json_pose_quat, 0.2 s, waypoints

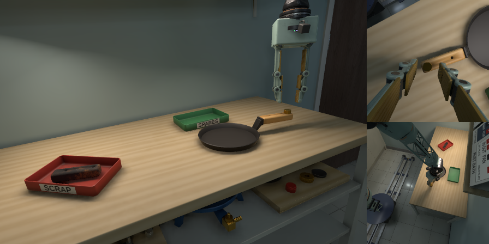R 763 320 919, -11 9 -99, 58 81 1, 48. Camera 241 927 1115, 87 -35 -34, -40 -91 -8
{"arm": {"position": [0.763, 0.320, 0.919], "rotation": [0.065, -0.304, -0.950, -0.028], "gripper": 0.048}}

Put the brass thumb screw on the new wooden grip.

{"arm": {"position": [0.764, 0.320, 0.917], "rotation": [0.013, -0.240, -0.971, -0.002]}}
